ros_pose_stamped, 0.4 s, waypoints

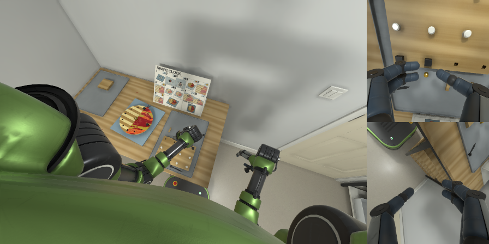R 385 -253 978, 24 35 -91, 52 74 42, 56, tips 0 -37 145, 12 36 147, -12 36 147. L 382 126 907, 0 -5 -100, 1 100 -5, 29, tips 0 23 129, 12 -23 131, -12 -23 131. Base. Camera 92 21 1828, 43 16 -89, 34 -94 0
right_pose: {position: {x: 0.3847, y: -0.2528, z: 0.9775}, orientation: {x: 0.293, y: 0.931, z: 0.208, w: 0.064}}
right_gripper: {position: 0.0557}
right_thumb: {thumb_x: 0.0000, thumb_y: -0.0368, thumb_z: 0.1449}
right_index: {index_x: 0.0115, index_y: 0.0360, index_z: 0.1467}
right_middle: {middle_x: -0.0115, middle_y: 0.0360, middle_z: 0.1466}
left_pose: {position: {x: 0.3816, y: 0.1257, z: 0.9074}, orientation: {x: 0.003, y: 1.000, z: -0.025, w: 0.002}}
left_gripper: {position: 0.0294}
left_thumb: {thumb_x: 0.0000, thumb_y: 0.0235, thumb_z: 0.1291}
left_index: {index_x: 0.0115, index_y: -0.0229, index_z: 0.1307}
left_middle: {middle_x: -0.0115, middle_y: -0.0232, middle_z: 0.1308}
base: {forward: 0.0000, left: 0.0000, turn_left: 0.000}

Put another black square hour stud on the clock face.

right_pose: {position: {x: 0.3847, y: -0.2529, z: 0.9775}, orientation: {x: 0.293, y: 0.931, z: 0.208, w: 0.064}}
right_gripper: {position: 0.0558}
right_thumb: {thumb_x: 0.0000, thumb_y: -0.0369, thumb_z: 0.1449}
right_index: {index_x: 0.0115, index_y: 0.0364, index_z: 0.1467}
left_pose: {position: {x: 0.3810, y: 0.1251, z: 0.8674}, orientation: {x: 0.003, y: 1.000, z: -0.027, w: -0.002}}
left_gripper: {position: 0.0296}
left_thumb: {thumb_x: 0.0000, thumb_y: 0.0237, thumb_z: 0.1292}
left_index: {index_x: 0.0115, index_y: -0.0231, index_z: 0.1308}
left_middle: {middle_x: -0.0115, middle_y: -0.0232, middle_z: 0.1310}
base: {forward: -0.0002, left: 0.0001, turn_left: 0.000}
